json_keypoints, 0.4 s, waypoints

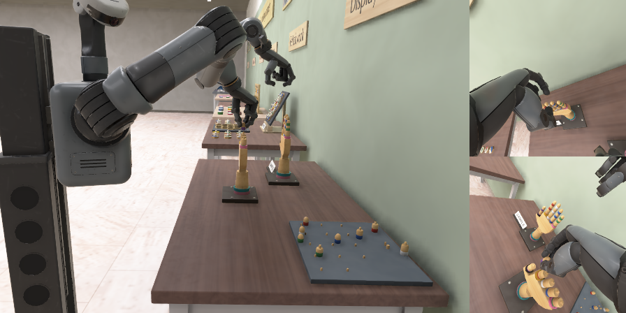R 516 168 994, -1 1 -100, 97 25 -1, 6, tips 17 35 123, 24 58 125, 6 59 124, -13 42 56. L 658 196 1123, 0 0 -100, -100 -3 0, 14, tips 17 -25 107, 26 -68 110, 6 -44 75, -13 -40 67. Base. Camera 130 -974 1156, 29 93 -23, 96 -29 3
{"right": {"points": [516.6, 166.1, 1113.5, 502.9, 164.3, 993.6, 528.2, 170.9, 993.5], "thumb": [16.9, 35.4, 123.4], "index": [24.5, 57.7, 124.7], "middle": [5.6, 58.5, 124.3], "ring": [-13.5, 42.0, 56.5]}, "left": {"points": [658.2, 196.4, 1243.1, 641.2, 195.8, 1123.1, 675.4, 196.9, 1123.1], "thumb": [17.1, -25.0, 107.3], "index": [25.9, -67.8, 109.5], "middle": [5.6, -43.7, 74.7], "ring": [-13.1, -40.4, 66.6]}, "base": [0.0, 0.0, 0.000]}

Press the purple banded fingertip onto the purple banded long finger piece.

{"right": {"points": [514.4, 168.3, 1075.4, 503.8, 167.4, 955.5, 523.2, 172.2, 955.4], "thumb": [17.9, 43.0, 121.4], "index": [24.4, 53.5, 123.4], "middle": [5.6, 55.3, 123.2], "ring": [-13.3, 41.3, 57.0]}, "left": {"points": [658.2, 195.6, 1243.1, 641.2, 195.1, 1123.1, 675.3, 196.2, 1123.1], "thumb": [17.2, -25.0, 107.3], "index": [25.6, -67.3, 109.5], "middle": [5.6, -43.6, 74.6], "ring": [-13.3, -40.7, 66.2]}}
